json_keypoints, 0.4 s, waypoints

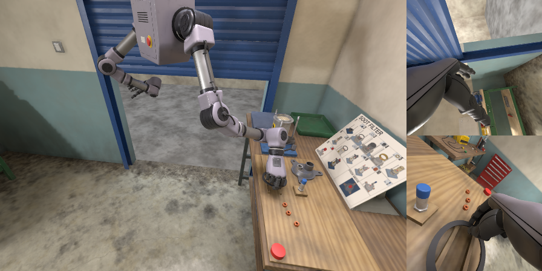R 204 -620 906, -3 -4 -100, -67 -74 5, 3, tips 15 38 125, 21 57 125, 5 56 125, -12 41 57, -27 38 53. L -87 464 1054, -83 26 -49, -21 -96 -16, 96, tips 15 12 123, 26 -105 124, 5 -106 125, -16 -106 122, -40 -102 103. Base. Camera -399 -910 1543, 48 69 -54, 83 -56 1
{"right": {"points": [208.4, -614.3, 1025.4, 212.3, -610.9, 904.9, 196.6, -628.3, 906.2], "thumb": [15.1, 37.8, 124.5], "index": [21.3, 57.1, 124.9], "middle": [5.0, 55.5, 125.0], "ring": [-11.6, 40.8, 57.0], "little": [-27.3, 38.3, 52.9]}, "left": {"points": [13.0, 432.6, 1113.0, -99.0, 407.9, 1045.1, -74.7, 519.8, 1063.5], "thumb": [15.0, 12.0, 123.1], "index": [25.9, -105.4, 124.4], "middle": [5.0, -106.2, 125.3], "ring": [-16.1, -106.4, 121.7], "little": [-39.7, -102.0, 103.2]}, "base": [0.0, 0.0, 0.000]}

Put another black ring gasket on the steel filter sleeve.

{"right": {"points": [222.8, -603.8, 1113.9, 224.8, -602.3, 993.5, 212.4, -617.9, 994.8], "thumb": [17.1, 60.1, 115.5], "index": [20.3, 47.1, 120.9], "middle": [5.0, 45.5, 120.0], "ring": [-11.6, 42.9, 55.7], "little": [-27.4, 39.7, 50.8]}, "left": {"points": [13.0, 432.2, 1112.9, -99.0, 407.6, 1045.0, -74.7, 519.5, 1063.4], "thumb": [15.0, 11.9, 123.1]}, "base": [-0.2, 0.1, 0.000]}
